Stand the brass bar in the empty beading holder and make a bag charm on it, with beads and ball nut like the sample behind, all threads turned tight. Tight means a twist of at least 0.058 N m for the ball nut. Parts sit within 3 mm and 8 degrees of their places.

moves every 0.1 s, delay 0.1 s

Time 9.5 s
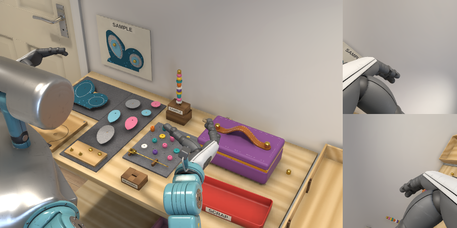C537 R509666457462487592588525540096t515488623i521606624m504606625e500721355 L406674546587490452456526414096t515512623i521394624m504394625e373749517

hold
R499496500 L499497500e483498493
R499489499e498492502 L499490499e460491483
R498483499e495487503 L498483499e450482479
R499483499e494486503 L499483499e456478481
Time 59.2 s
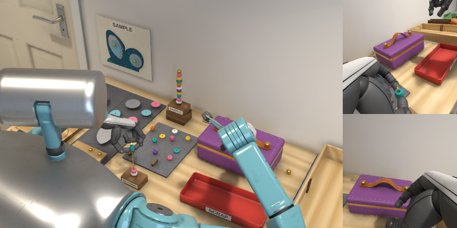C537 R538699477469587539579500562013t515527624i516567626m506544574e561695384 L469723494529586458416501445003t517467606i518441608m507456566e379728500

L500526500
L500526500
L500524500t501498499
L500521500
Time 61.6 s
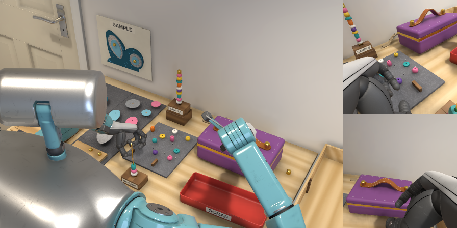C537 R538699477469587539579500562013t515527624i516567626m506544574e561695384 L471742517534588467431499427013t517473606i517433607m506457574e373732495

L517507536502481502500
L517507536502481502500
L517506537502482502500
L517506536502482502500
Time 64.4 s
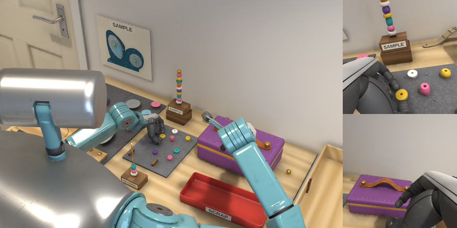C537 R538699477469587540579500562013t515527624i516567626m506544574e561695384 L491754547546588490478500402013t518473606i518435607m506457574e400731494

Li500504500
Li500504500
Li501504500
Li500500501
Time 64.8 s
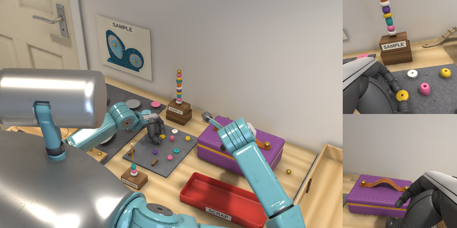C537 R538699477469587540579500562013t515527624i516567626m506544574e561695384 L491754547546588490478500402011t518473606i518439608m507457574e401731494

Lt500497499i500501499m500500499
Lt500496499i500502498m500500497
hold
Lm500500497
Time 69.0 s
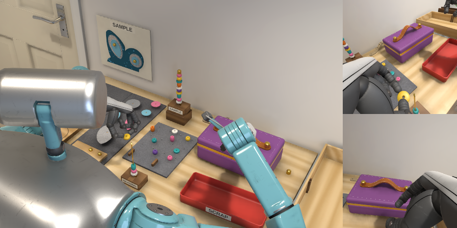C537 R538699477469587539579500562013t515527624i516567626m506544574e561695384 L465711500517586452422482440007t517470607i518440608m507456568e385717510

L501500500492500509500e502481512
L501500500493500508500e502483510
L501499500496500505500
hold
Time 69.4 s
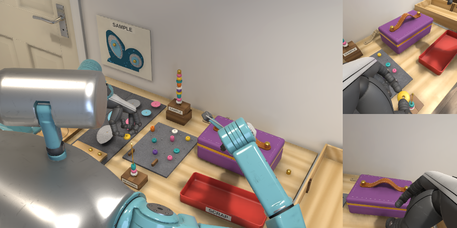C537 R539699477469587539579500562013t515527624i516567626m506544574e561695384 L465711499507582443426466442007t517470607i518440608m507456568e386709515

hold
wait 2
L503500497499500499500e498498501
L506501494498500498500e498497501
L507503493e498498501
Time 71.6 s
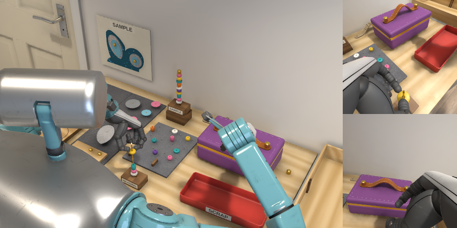C537 R538699477469587539579500562013t515527624i516567626m506544574e561695384 L469724496508580441425466444007t517470607i518440608m507456568e382714512

L500522500
L500518500
L500513500i501503499
L500508500t500499500i500501500
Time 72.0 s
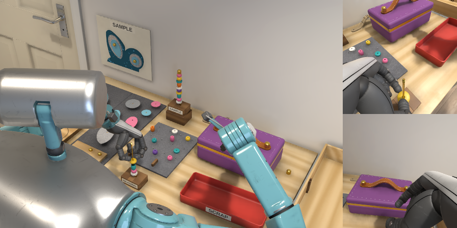C537 R538699477469587539579500562013t515527624i516567626m506544574e561695384 L469733495508580441425466444007t517470607i518440608m507456568e379718509

Lt500501500i500499500
Lt500502500i500498500
Lt500503500i500497500
Lt500504500i499494500m500500502
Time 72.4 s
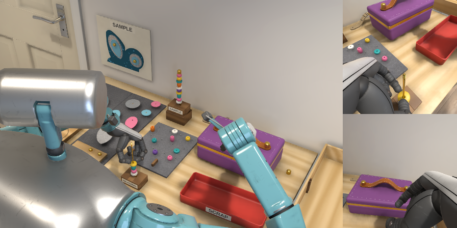C537 R538699477469587540579500562013t515527624i516567626m506544574e561695384 L469735495508580441425466443008t517471607i518439608m507456568e379718509

Lt500502500m500501504
Lm500501505
L499500501
L495499507m500500502
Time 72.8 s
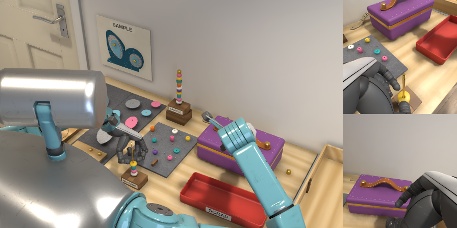C537 R538699477469587539579500562013t515527624i516567626m506544574e561695384 L469735495508580441425466443014t517474607i517433608m507457572e379718509

L491498513t500499499m500500502
L491499520500500499500t500497499i500503499m499500500
L495502527501501496500i500502500m500500501
L507508532503502492500i500502499m500500499
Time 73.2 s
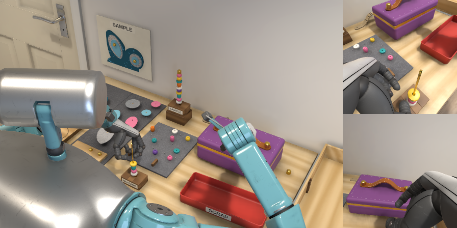C537 R538699477469587540579500562013t515527624i516567626m506544574e561695384 L466735501509580441425467443013t517473606i517434608m506457574e376717509

L518514535506502489500t500497499i500503499m500500497
L525517535506502488500t500500501i500499500m500500501
L525518535506503488500t500501500i500499500
L523517532506503488500
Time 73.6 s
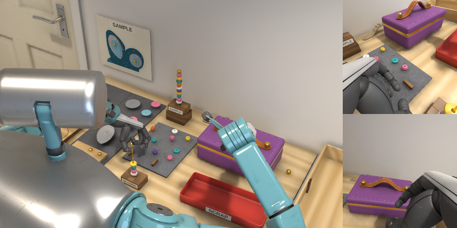C537 R538699477469587539579500562013t515527624i516567626m506544574e561695384 L472740515518582445419481444008t517470606i518436607m506457572e377719508

L520514528506502489500t500501500
L515511520504501492500
L510507514503501495500
L505504507
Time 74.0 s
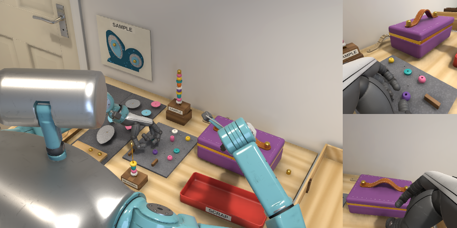C537 R538699477469587539579500562013t515527624i516567626m506544574e561695384 L481746527529582450415497447011t517472606i518434607m506457575e383721507

L502501502
hold
hold
hold
L503502495
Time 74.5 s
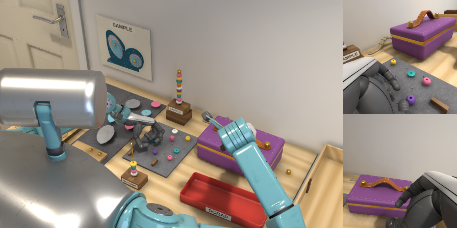C537 R538699477469587540579500562013t515527624i516567626m506544574e561695384 L482747529530582451415500447011t517472606i518434607m506457575e385721507

L507504490
L507507489500500499500
L505509492
L503510495
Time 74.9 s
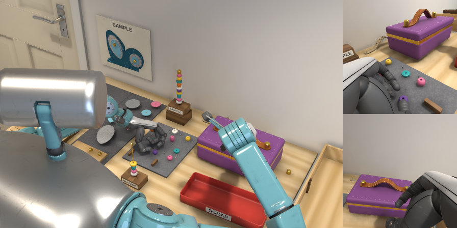C537 R539699477469587539579500562013t515527624i516567626m506544574e561695384 L485749526531582451415500447011t517472606i518434607m506457575e385723506

L501510498
L500509500
L500507500
L500504500
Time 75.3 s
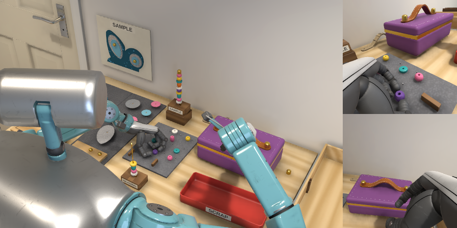C537 R538699477469587539579500562013t515527624i516567626m506544574e561695384 L485753525531582451415500447011t517472606i518434607m506457575e385724504

L500502500
hold
Lt500497500i500502500
Lt500495500i501504500
hold
Li500504500
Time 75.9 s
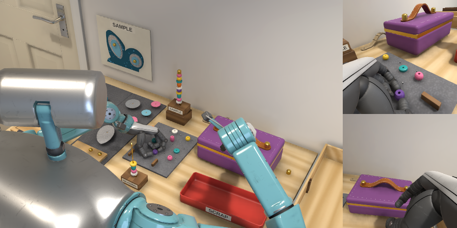C537 R538699477469587540579500562013t515527624i516567626m506544574e561695384 L485753525531582451415500447007t518469606i518437607m506457575e386725504

Lt499502500i499500500
Lt499500499i500502499m500500498
Lm500500497
Lt500498499m500500497
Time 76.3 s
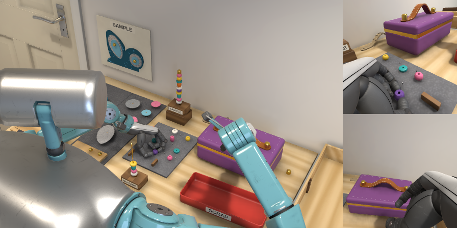C537 R538699477469587540579500562013t515527624i516567626m506544574e561695384 L485753525531582451415501447006t518469606i518438607m506457574e386725504

Li500502500m500500497
hold
Lm500500497
hold
L500497500t500498500i500503500m500500497
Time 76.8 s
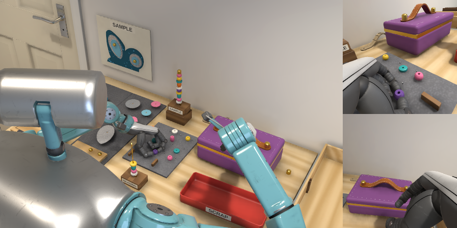C537 R538699477469587540579500562013t515527624i516567626m506544574e561695384 L485753525531582451415501447005t518468605i518438607m506457570e386725504

L500492500
L500483500m500499498
L498475499t500499500m500499500
L494469492
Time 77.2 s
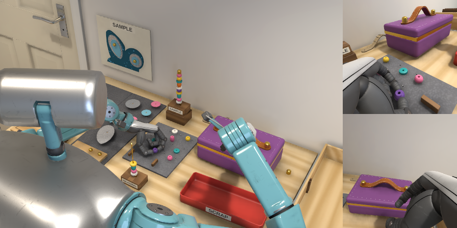C537 R538699477469587539579500562013t515527624i516567626m506544574e561695384 L485750525531582451415500447005t518468606i518439608m507457567e385724505

L489466484
L482464477500499500500t500498499m500500501
L478463471
L476462468
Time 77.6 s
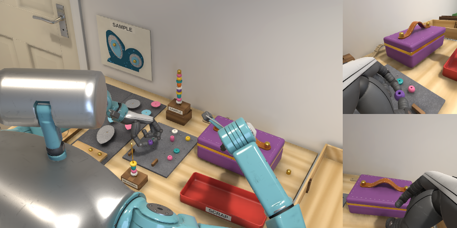C537 R538699477469587540579500562013t515527624i516567626m506544574e561695384 L481736519531582452416501446006t518468607i518439608m506456567e380721507

L477463468
L478465471499500501500
L480469474t500497499i501503499m500500499
L485476480499500500500
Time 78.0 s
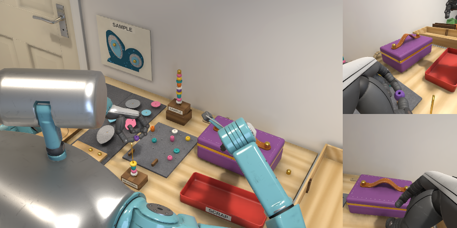C537 R538699477469587540579500562013t515527624i516567626m506544574e561695384 L471720506532582452416501445006t518468606i518439608m506456568e372717508

L491484487
L496492493
hold
Lm500500501
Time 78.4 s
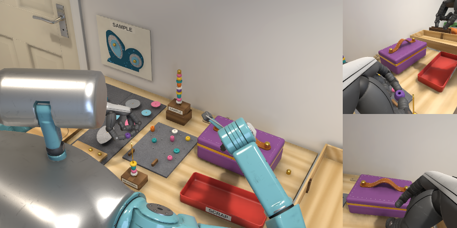C537 R538699477469587539579500562013t515527624i516567626m506544574e561695384 L466713499532582452416500445005t518468607i519439608m507456567e369715509

hold
L500500500
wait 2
L503500496499500501500
L506500492
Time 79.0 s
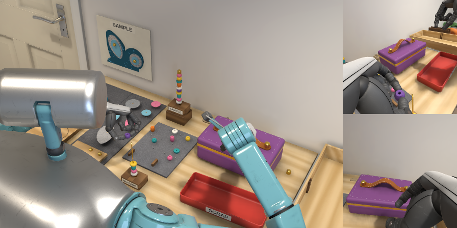C537 R538699477469587540579500562013t515527624i516567626m506544574e561695384 L466713499532582452416500446005t518468607i519439608m506456568e369715509

L507500490498500501500
L506500490498500501500
L505501493
L503501496
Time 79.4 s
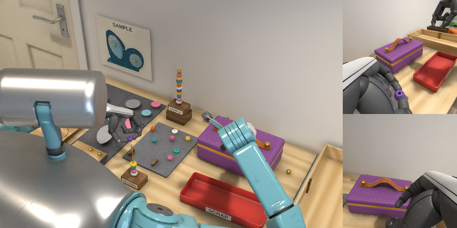C537 R538699477469587539579500562013t515527624i516567626m506544574e561695384 L469713495530581450416497445005t518468607i519439608m506456568e373715510

L502502498
L501502499
L500503499
L500503500
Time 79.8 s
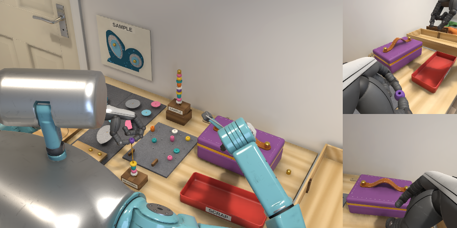C537 R538699477469587540579500562013t515527624i516567626m506544574e561695384 L470713494530581450416497445005t518468607i519439608m506456568e374716510

L500505500
L500506500
L500508500
L500511500
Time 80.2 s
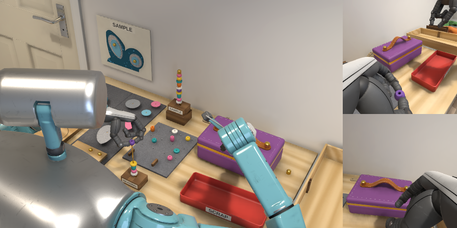C537 R538699477469587539579500562013t515527624i516567626m506544574e561695384 L470715494530581450416497445005t518468607i519439608m506456568e373717509

L500515500
L500519500
L500522500
L500523500
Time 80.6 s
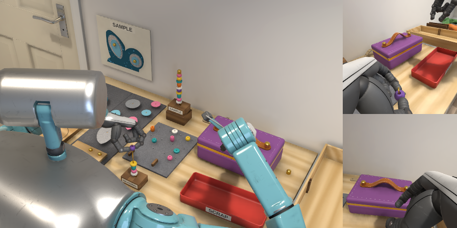C537 R538699477469587539579500562013t515527624i516567626m506544574e561695384 L470721494530581450416497446005t518468607i519439608m506456568e371719506

L500522501
L500520501
L499516500
L500511500499500501500t501498499i500502499
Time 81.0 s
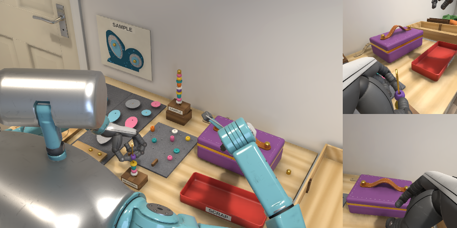C537 R538699477469587539579500562013t515527624i516567626m506544574e561695384 L470731494530581450416497446005t518468607i519439608m506456568e368723503

L500507500t500499500i500501500
L500503500500500500500t500501500i500499500
L500501500t500502500
Lt500502500i500498500
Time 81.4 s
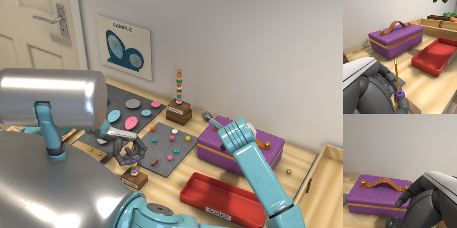C537 R539699477469587539579500562013t515527624i516567626m506544574e561695384 L470734494530581449416496446006t518469607i518439608m506456568e367724502

Lt500503500i500497500
Lt499504500i499496500
Lt499503500i499496500m500500502
Lt499501500m500500504
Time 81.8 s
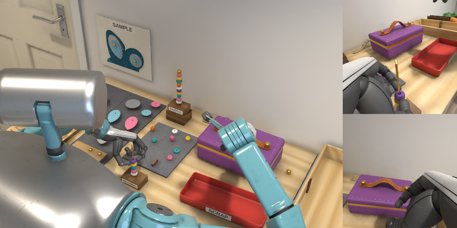C537 R538699477469587539579500562013t515527624i516567626m506544574e561695384 L470734494530581449416497446011t518472607i518436608m506456568e367724502

L497499504m500500505
L493498512
L492498521500499500500m500500503
L496499530501497500500
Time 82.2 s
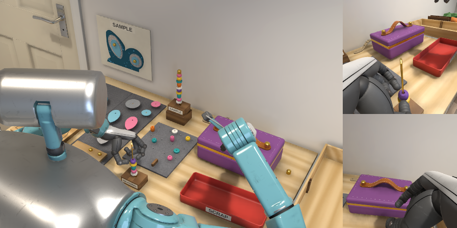C537 R538699477469587540579500562013t515527624i516567626m506544574e561695384 L468734496530581449416496446013t517473607i517433608m506456573e366723502

L505503536501493500500
L517508541501490501500
L525511544502489501500
L527512545502488501500
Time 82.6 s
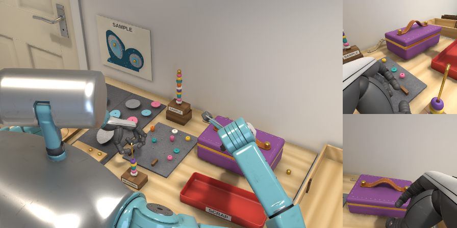C537 R538699477469587540579500562013t515527624i516567626m506544574e561695384 L470735511534581453421497438013t517473607i517433608m506456574e368721504

L527512545502487500500
L527512545503487500500
L527512544503487501500
L527512544503487501500e533493505
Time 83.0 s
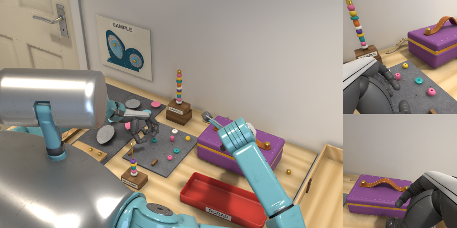C537 R538699477469587539579500562013t515527624i516567626m506544574e561695384 L482740531541583461433498425013t517473607i517433608m506456574e381722506

L526511543503488500500
L524510540502489500500
L520510532502490501500
L515507523502493501500
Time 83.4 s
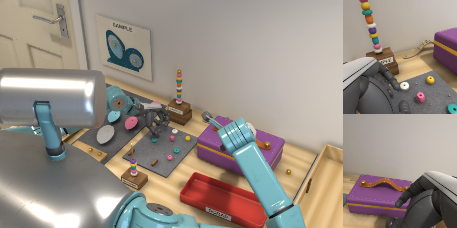C537 R538699477469587539579500562013t515527624i516567626m506544574e561694384 L493745549545584470447499415013t517473607i517433608m506456574e395718508

L509503514502496500500
hold
hold
L500501500500499500500
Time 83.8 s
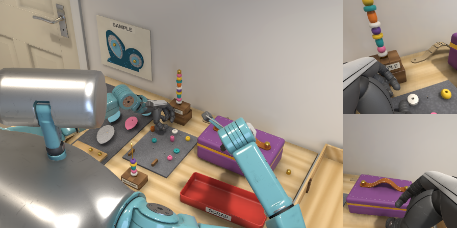C537 R538699477469587539579500562013t515527624i516567626m506544574e561694384 L498747556547585475453500412013t517473607i517433608m506456574e402716508

hold
hold
hold
L505501497
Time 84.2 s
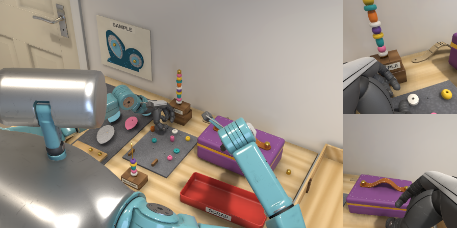C537 R538699477469587539579500562013t515527624i516567626m506544574e561694384 L498747556547585475453500412013t517473607i517433608m506456574e402716508

L510504495
L511507495
L509510496
L504511497
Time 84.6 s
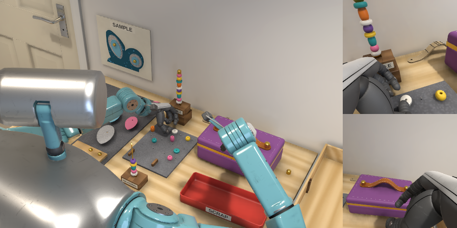C537 R539699477469587539579500562013t515527624i516567626m506544574e561694384 L501749554547585475453500412013t517473607i517433608m506456574e404717507

L501511499
L500509500
L500507500
L500505500i500500499
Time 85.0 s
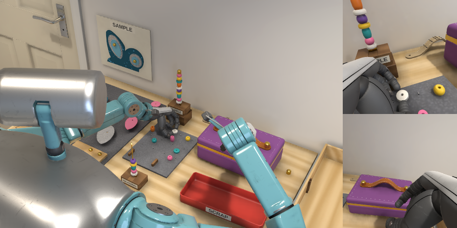C537 R538699477469587540579500562013t515527624i516567626m506544574e561694384 L502753554547585475453500412013t517473607i517433608m506456574e406718506

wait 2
Lt500497500i500503500
Lt500495500i500504500
hold
Li500504500
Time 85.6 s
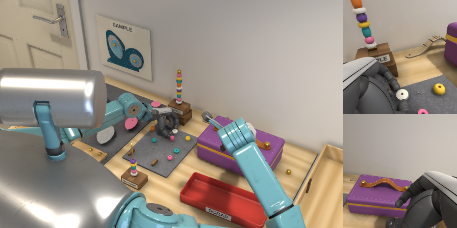C537 R538699477469587540579500562013t515527624i516567626m506544574e561694384 L502753554547585475453500412010t518471606i518435607m506456574e406718506

L500503500i500504500
Lt499502500i500500501
Lt499500499i500501499m500500498
Lt499499499i500501499m500500497
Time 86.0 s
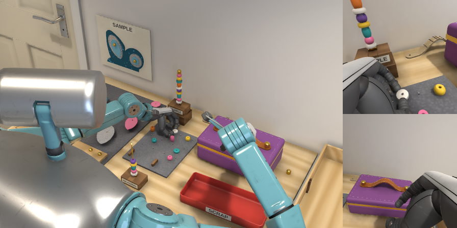C537 R538699477469587540579500562013t515527624i516567626m506544574e561694384 L502753554547585476453501412007t518469606i518438607m507456574e406718506

Lt500497499i501503499m500500497
Li500503500m500500497
Lm500500497
hold
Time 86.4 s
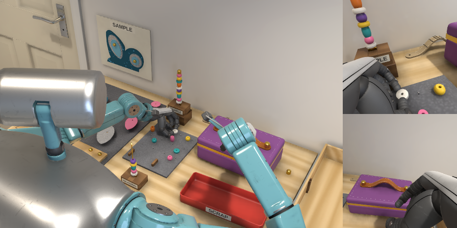C537 R538699477469587540579500562013t515527624i516567626m506544574e561694384 L502754554547585476453501412007t518469606i518438607m507456570e406718506

Lm500500497
hold
L500499500m500500497
L500494500
L500486500
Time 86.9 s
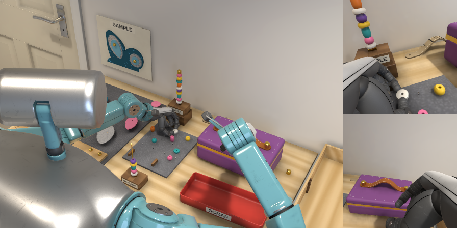C537 R538699477469587539579500562013t515527624i516567626m506544574e561694384 L502753554547585475453500412006t518468606i518438608m507456566e406718506

L499478498t500499500
L494474492500502500500i501502499m500500501
L488473484500504500500
L481475474500506500500t500499499m500500502e473502505
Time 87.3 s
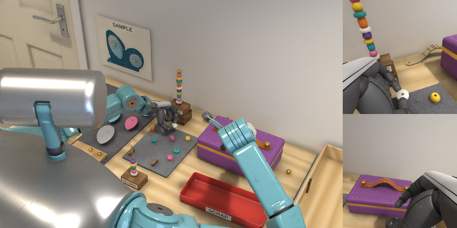C537 R539699477469587540579500562013t515527624i516567626m506544574e561694384 L500744552547585475452501412007t518469606i518438608m507456566e404717507

L477477466499508500500i500502499e468504504
L475478463499509500500
L474478462499509500500t500497499i500504499
L474477462500509500500m500500499
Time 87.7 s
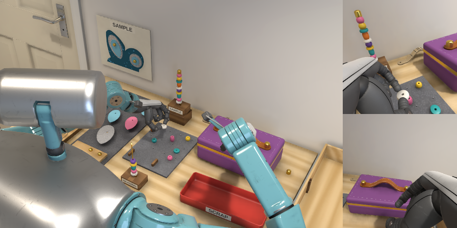C537 R538699477469587539579500562013t515527624i516567626m506544574e561695384 L491734537544585470443501418007t518469606i518438608m507456568e392718509

L474477462500509500500i501505498m500500498
L475478462499509501500
L475478462499509501500m500500498
L474477462499509500500
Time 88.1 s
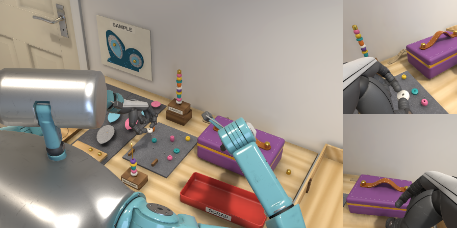C537 R538699477469586540579500562013t515527624i516567626m506544574e561695384 L479724521539585465433501426007t518469607i518438608m507456566e381718509

L474478463499509500500
L477480466499509500500
L480482470499508501500
L485486477499506501500
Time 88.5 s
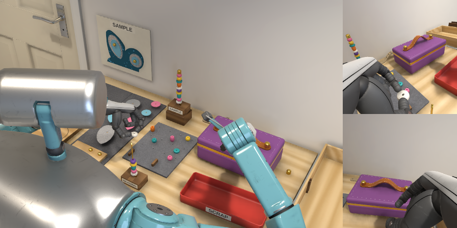C537 R538699477469587540579500562013t515527624i516567626m506544574e561695384 L469715506535585460424501434007t518469607i518438608m507456565e373716509

L490491484499504500500
L495495492i500503498
L498498498500501500500t500498499m500500501
L500500500i500503499m500500502
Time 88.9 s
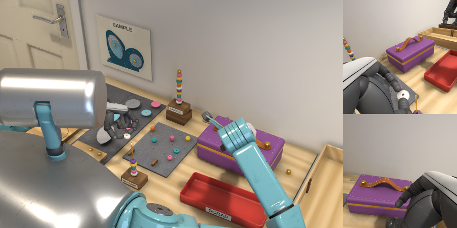C537 R538699477469587539579500562013t515527624i516567626m506544574e561695384 L465712500533585458422500438007t518469607i518438608m507456565e370714510

hold
Lm500500502
hold
hold
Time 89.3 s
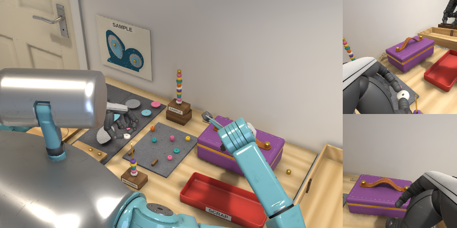C537 R538699477469587540579500562013t515527624i516567626m506544574e561695384 L465712500533585458421500438007t518469607i518438608m507456567e370714510

L503500496502500497500
L506500492504500493500
L508501490506500492500
L507502491506500492500
